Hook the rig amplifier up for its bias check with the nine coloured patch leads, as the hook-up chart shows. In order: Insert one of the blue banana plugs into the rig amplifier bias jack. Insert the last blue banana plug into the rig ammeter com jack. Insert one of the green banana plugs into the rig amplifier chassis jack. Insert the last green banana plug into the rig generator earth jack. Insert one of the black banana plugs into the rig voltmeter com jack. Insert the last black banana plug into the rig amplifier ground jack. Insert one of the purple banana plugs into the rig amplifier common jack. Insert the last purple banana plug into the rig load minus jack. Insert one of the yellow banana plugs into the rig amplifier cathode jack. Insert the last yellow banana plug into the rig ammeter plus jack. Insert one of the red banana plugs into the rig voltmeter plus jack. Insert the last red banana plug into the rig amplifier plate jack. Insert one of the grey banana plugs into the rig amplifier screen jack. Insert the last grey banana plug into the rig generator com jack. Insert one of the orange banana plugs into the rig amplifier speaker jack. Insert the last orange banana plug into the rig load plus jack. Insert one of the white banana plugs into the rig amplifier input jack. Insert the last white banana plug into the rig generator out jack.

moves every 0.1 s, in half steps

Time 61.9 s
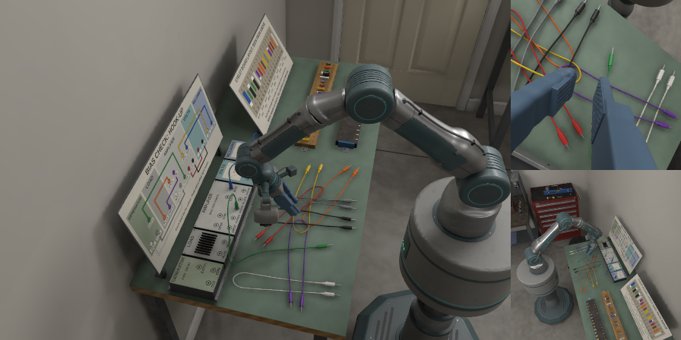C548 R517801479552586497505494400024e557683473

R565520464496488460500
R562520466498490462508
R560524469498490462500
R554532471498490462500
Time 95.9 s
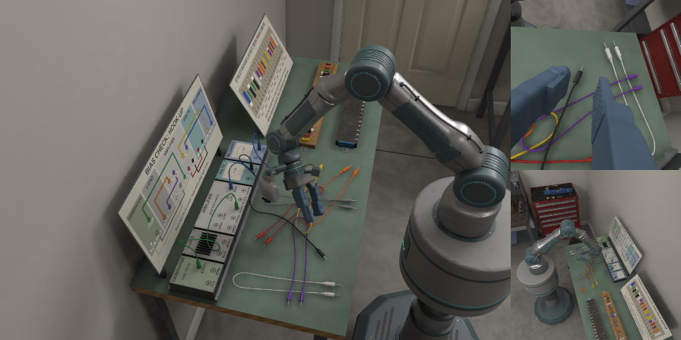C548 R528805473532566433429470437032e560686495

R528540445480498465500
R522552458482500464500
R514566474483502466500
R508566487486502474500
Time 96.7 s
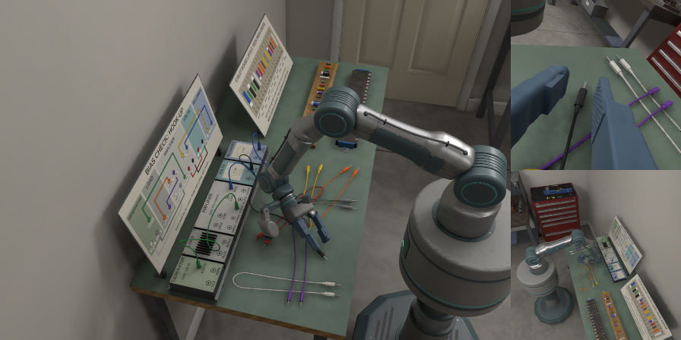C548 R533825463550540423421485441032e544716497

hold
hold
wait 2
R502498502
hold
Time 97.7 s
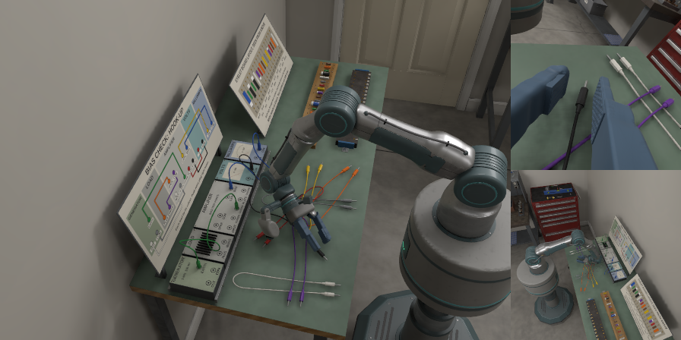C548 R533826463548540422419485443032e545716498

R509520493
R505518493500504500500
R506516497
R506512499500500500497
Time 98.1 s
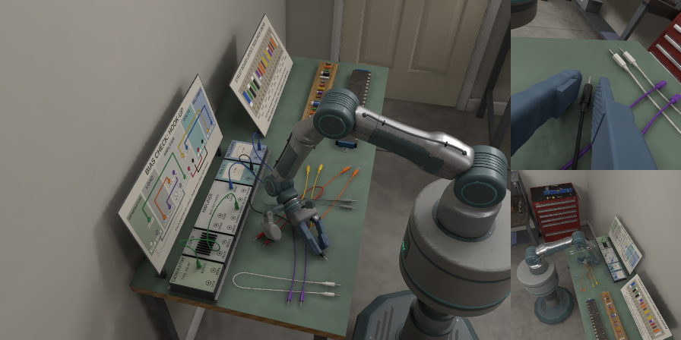C548 R534830462546540421418485445015e544718499

R506508501
R504506499
hold
R502504498500500502486
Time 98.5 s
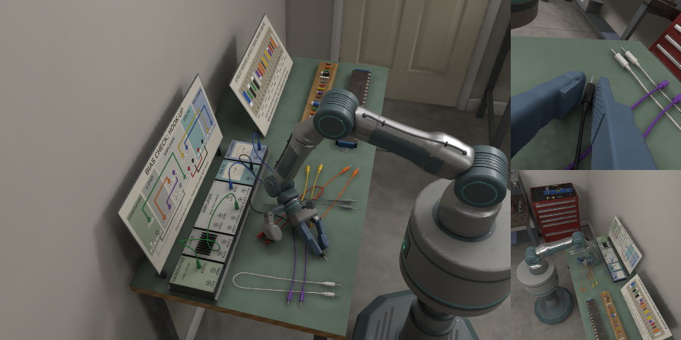C548 R535830462547540421418486445014e544719499

hold
R500504498
hold
hold
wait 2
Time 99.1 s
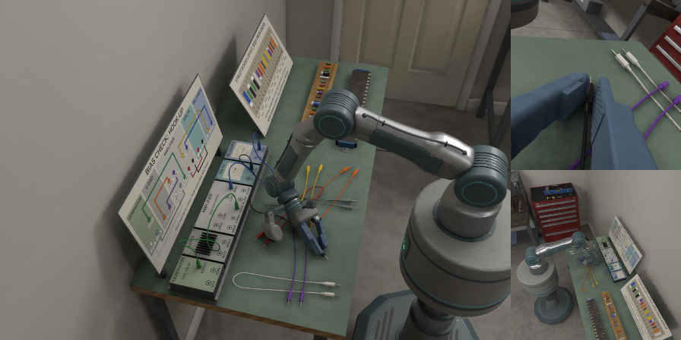C548 R535831462547539421418485445010e544719499

hold
R498482500503500504500
R494460503505500507500
R495432505511498519500
R495422507514496526500
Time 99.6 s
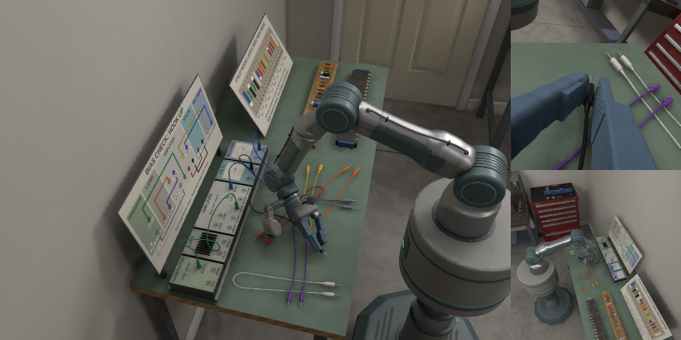C548 R534826463545543422419484444010e547710498

R490422512515496532500
R483432519517496534500
R474444530517496534500
R467454537517498534500
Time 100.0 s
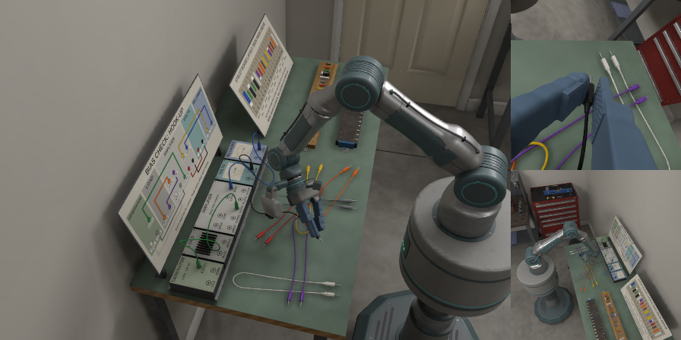C548 R530810467533563430426471439010e557689494

R462464542517498532500
R458470545519498531500
R456476545521498533500
R457480547521498533500
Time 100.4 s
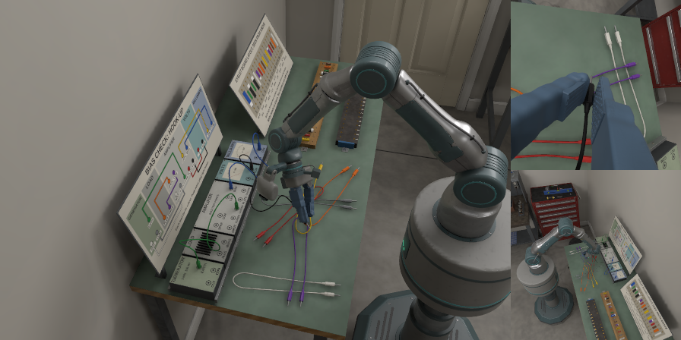C548 R522804476518577439435463434010e565680493

R455480549521496531500
R453480552523496531500
R451480552523496531500
R453480550525496531500
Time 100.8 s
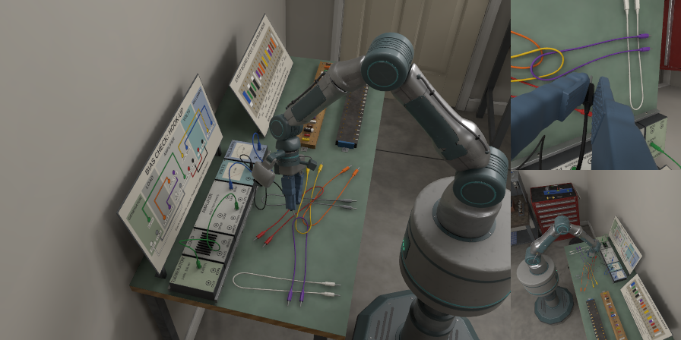C548 R512801486502588452445461426010e571674492

R451480552525494531500
R449480552527494530500
R448482555527492528500
R446482555527492528500
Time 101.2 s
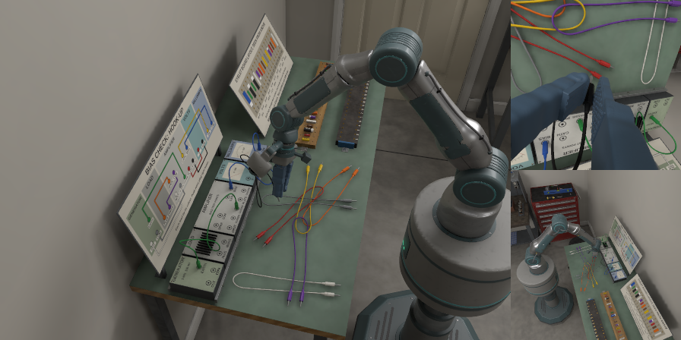C548 R503798495487593465455463419010e574671491

R446482555526492526500
R444482557528494526500
R442484557528494526500
R442488559530492526500
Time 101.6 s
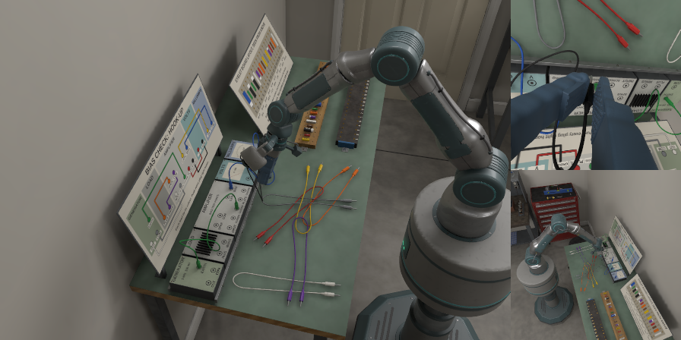C548 R491795507472594482466472410010e575670491

R440508560530490522500
R440532556531490519500
R453564538526490512500
R470582517521490507500
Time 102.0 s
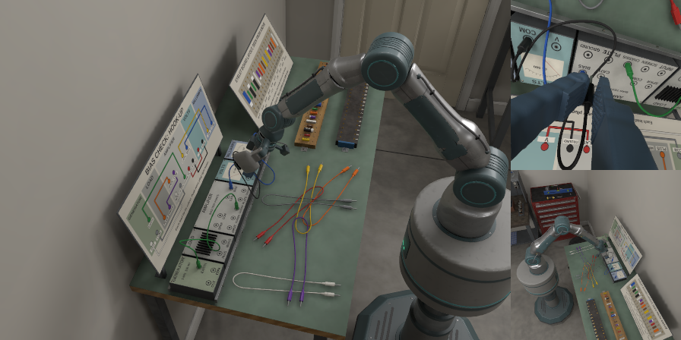C548 R478800520459591499476489403010e569676493

R488578504512492502500
R496560499
R500532500
hold
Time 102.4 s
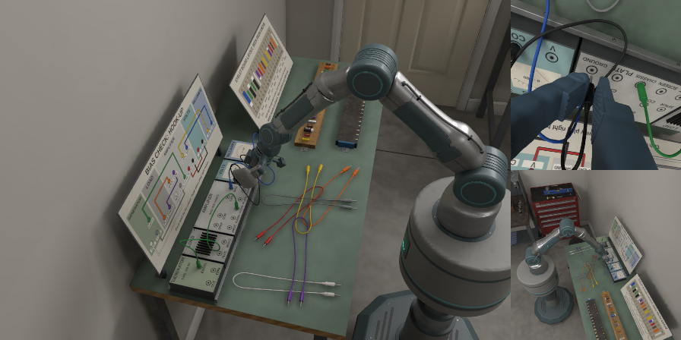C548 R476813520458591503480494402010e562683494

hold
hold
hold
R502504498
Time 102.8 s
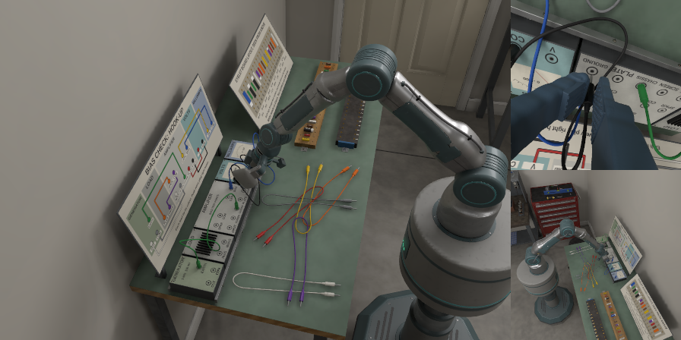C548 R476813520458591503480494402010e562683494

R504508497
R504510497502500502500
R504510499
R502514500
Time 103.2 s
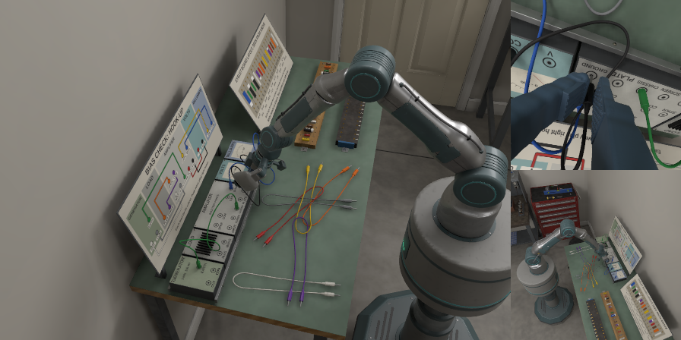C548 R476816520458590504480495402010e561684494

R502516500
R502518500
R502522498
R500528498
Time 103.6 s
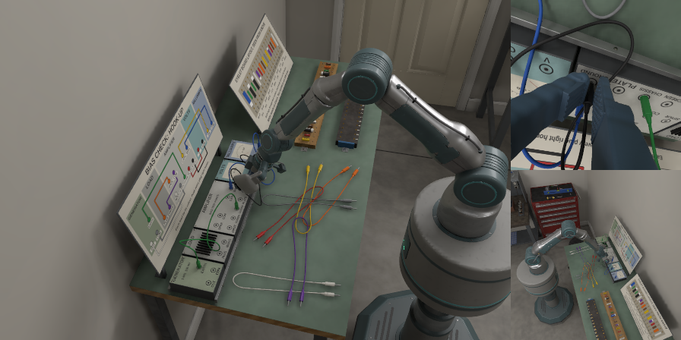C548 R476819520457590504480495402009e560687495

R500526498
R500524498498500498500
hold
R502508498
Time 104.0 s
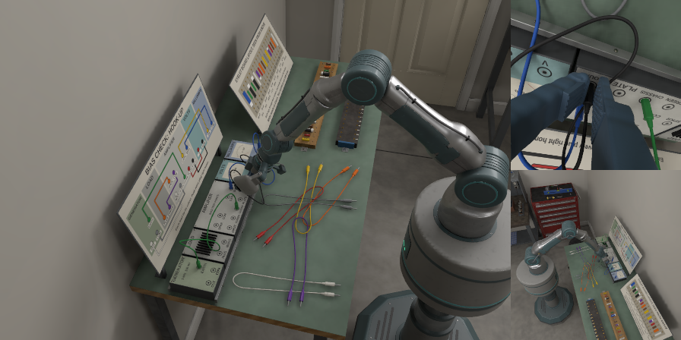C548 R476820520457590504480494402009e559688495

R504498497
R504496497
hold
hold
R504496497
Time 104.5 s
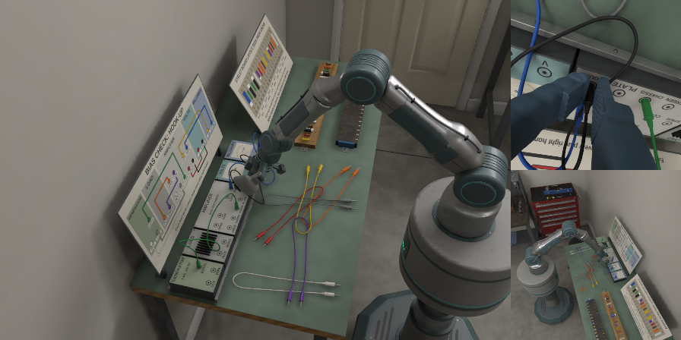C548 R476820520458591504480494402009e559687495

hold
R504496497500500500510
R504496497500500500506
hold
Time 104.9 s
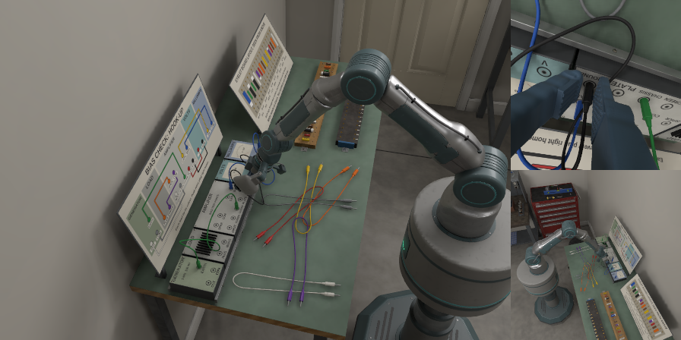C548 R476820520458591504480494402016e559687495

hold
R506486499
R512466498
R520438497498502500500
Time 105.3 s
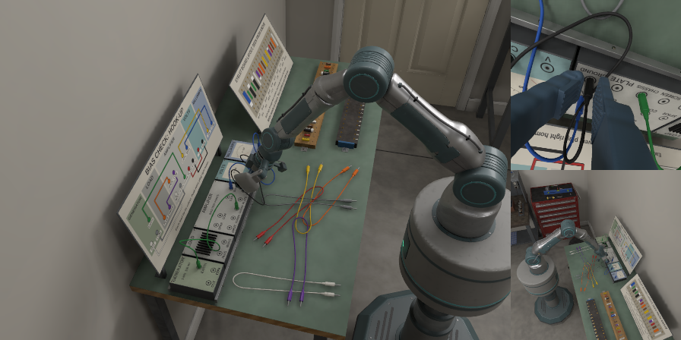C548 R477816520458591504480494402016e561685495

R529418493496504501500
R538410494490512502508
R542416494482520503500
R542430481474526500500
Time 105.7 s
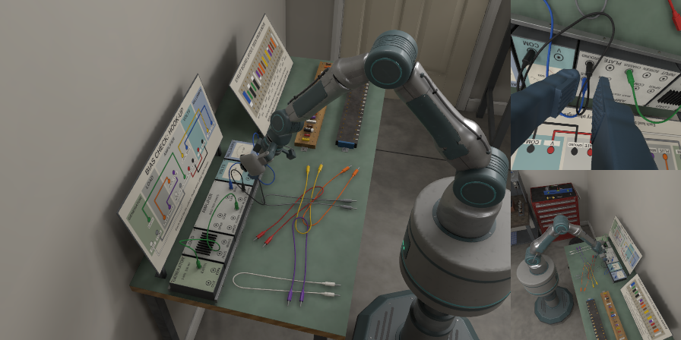C548 R484799519456590500470485406023e572673492

R540444459467526499500
R537464438465522495500
R531484424465518493500
R524500419464516491500
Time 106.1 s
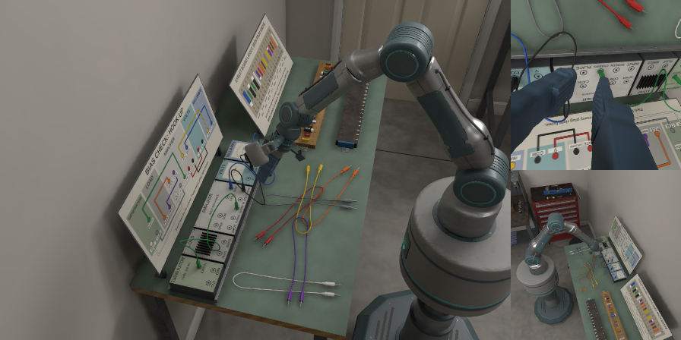C548 R491793506458590485455465418024e579667489

R520508418464516489500
R520512418464516487500
R518512418464516487500
R518512420464516487500
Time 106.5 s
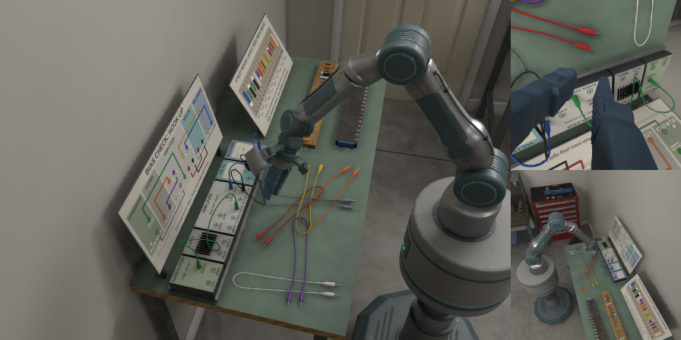C548 R494795490463587468442451434024e577667488

R518512422464514487500
R520510422466514487500
R518510422465514485500
R518512422465514485500
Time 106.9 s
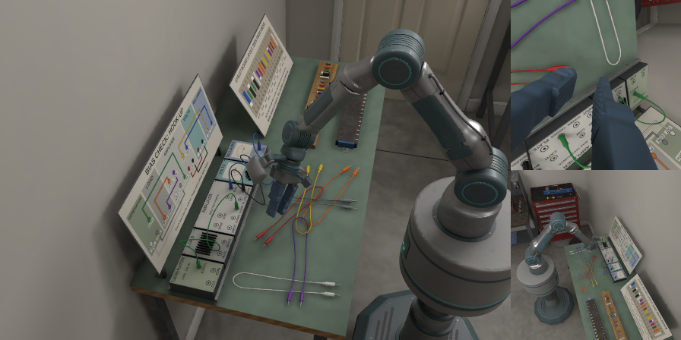C548 R497798476466582453433445451024e574669487

R519514424465514483500
R519512424465514483500
R519512426467514483500
R519512424467514483500
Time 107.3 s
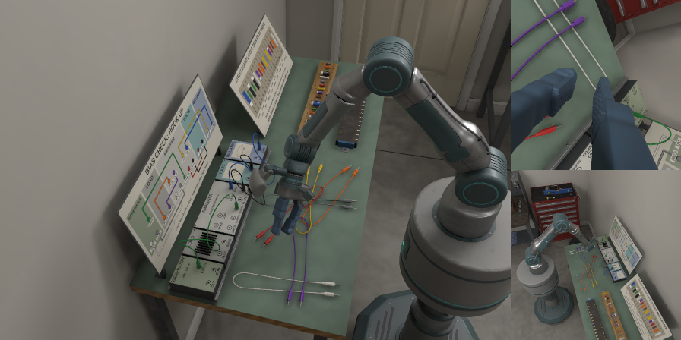C548 R501801459470572437420445475024e569673485

R519512424467512481500
R517512425466512479500
R519514424466512479500
R519518424468512479508
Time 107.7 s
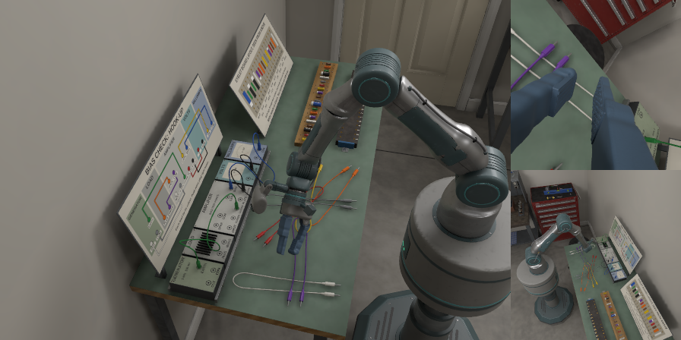C548 R504804446474561426412453492024e562679483

R519522426468512479500
R516532433470512476500
R514544443472514474500
R508554460474516476500
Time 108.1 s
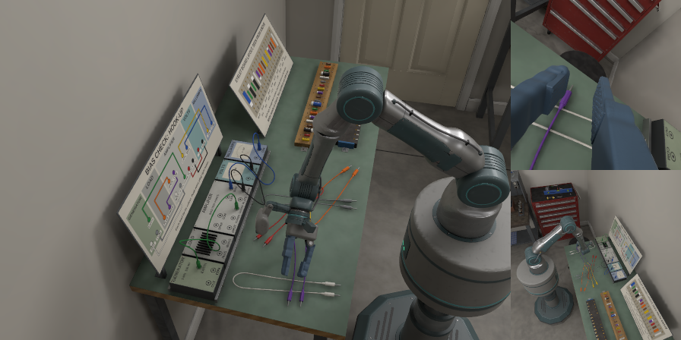C548 R507812431476548416405471511032e554689480

R507560479474518478500
R505558491479518481500
R502552498486512486500
R502536498493506493500
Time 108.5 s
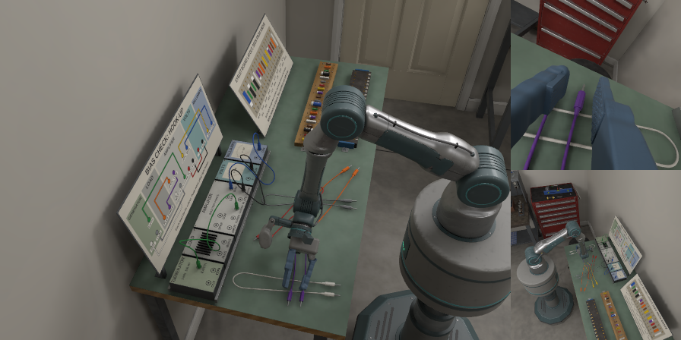C548 R507824429473540413404485523032e545704482

R502518500
hold
hold
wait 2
R501506492496500499484
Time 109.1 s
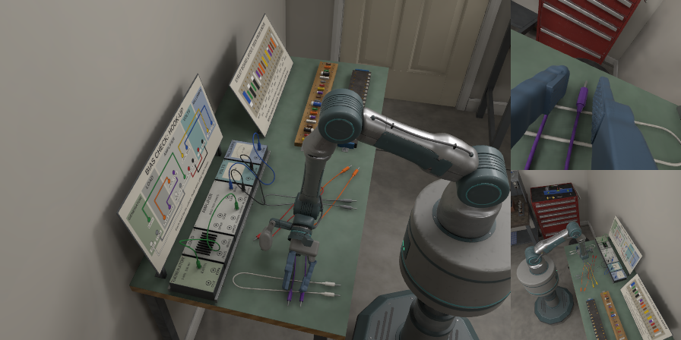C548 R507825429472540413404485524032e544706482

R500514486491500497500
R500520488491500497500
R499518494
R501514496
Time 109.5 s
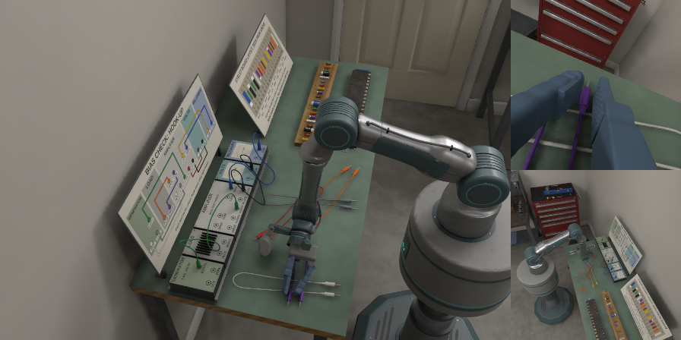C548 R506829426473536411404488524015e541712482

R505508495
R506506499
R504506499
R502506502
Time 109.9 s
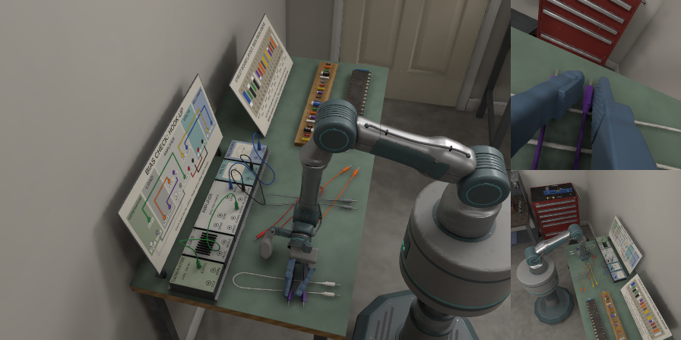C548 R507830426473536411404488524015e541714481

R500506502502500500485
hold
hold
hold
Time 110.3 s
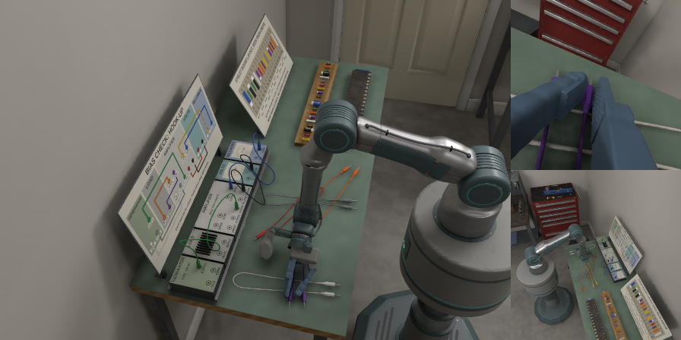C548 R507831425473536411404489524010e541714481

R498504502
hold
hold
hold
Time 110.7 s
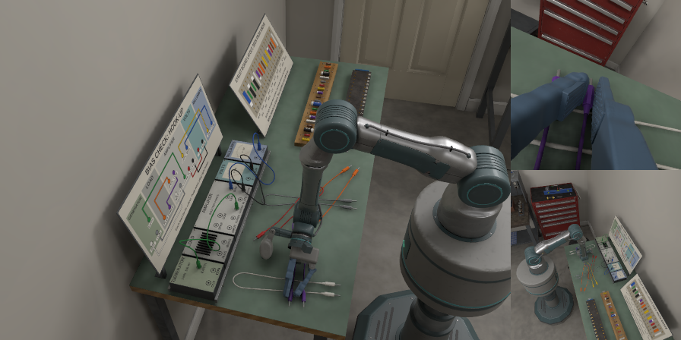C548 R507831425473536411404488524010e541714481

R498480502502498502500
R497452505503494504500
R501416506502486510500
R506398511502478512500
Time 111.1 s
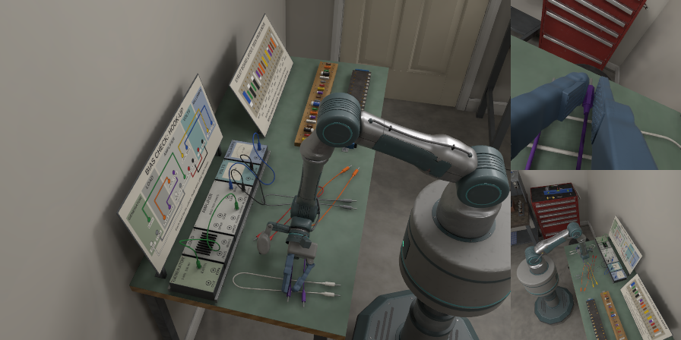C548 R507823426476536410403485520010e544706481

R508390523504476514500
R512394539508478513500
R516400552510482511500
R520404562510484511500
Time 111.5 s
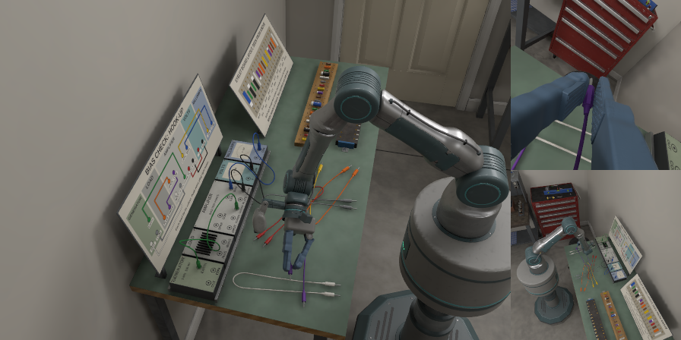C548 R508804432485539409403477506010e555689484

R522408563512484510500
R522408563516482512500
R522408563520482511500
R522406561522484513500
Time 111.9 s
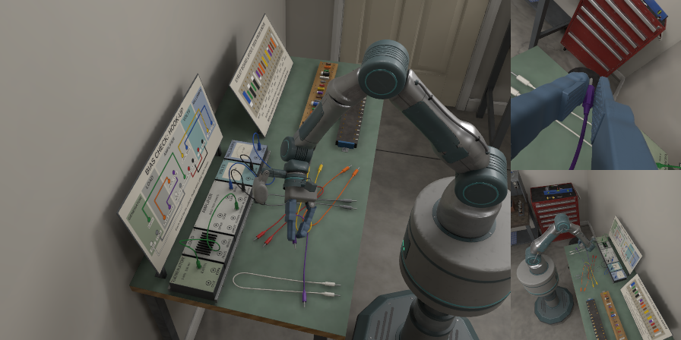C548 R512783446492548413406468491010e569674486

R522406561524484512500
R522406561526484512500
R522408561528484514500
R523408559530486514500
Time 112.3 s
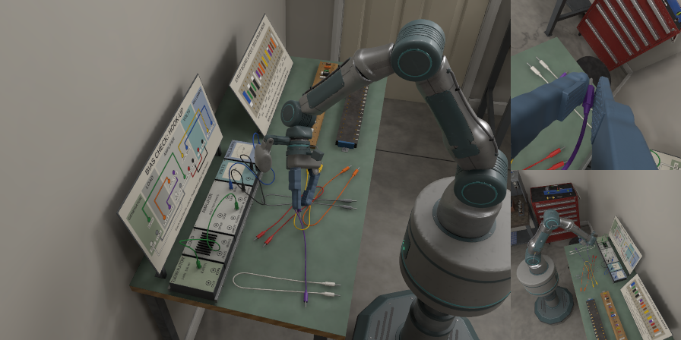C548 R516765459496562422411463475010e586661483

R523406559532488513500
R523406557534488513500
R523408557536490513500
R523410555538492512500
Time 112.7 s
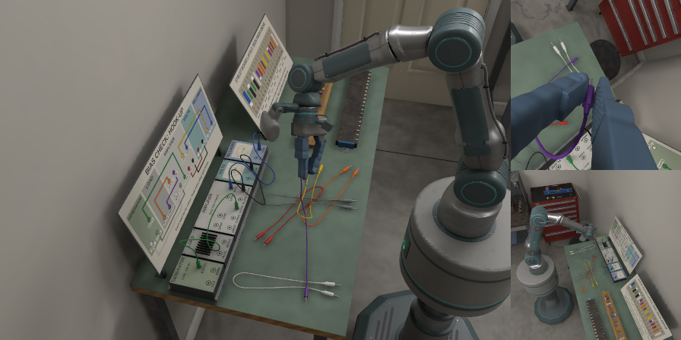C548 R521747470494578438417462459010e603652478

R523412555538494510500
R523412555538494510500
R523412555538496510500
R523412555538498508500
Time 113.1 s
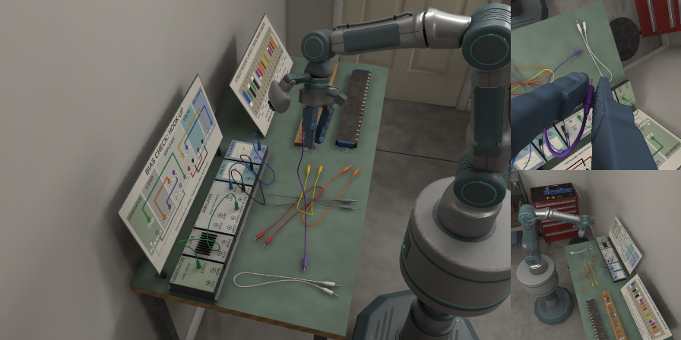C548 R525729482489591460421468447010e617648472

R523412555538500508500
R523412555540502508500
R525412555540504508500
R525412557540504508500
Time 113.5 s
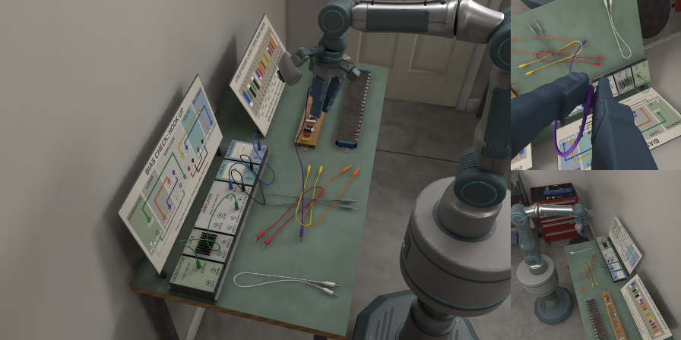C548 R529712493483598486422478441010e628646467

R523412559537506506500
R523412559537508506500
R523412557537510506500
R523416555535512507500
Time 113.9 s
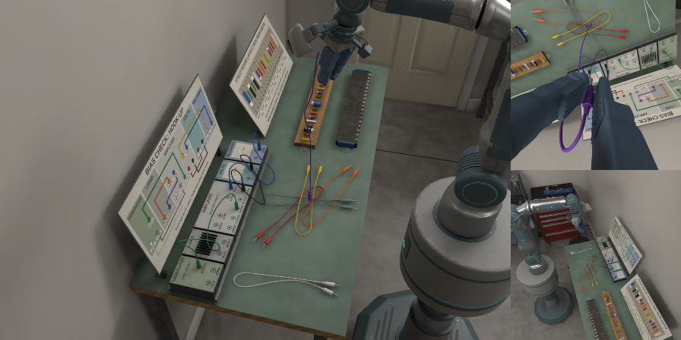C548 R533697504479597508421488440010e635646464

R519430546529510506500
R513448534521508505500
R507472519512504502500
hold
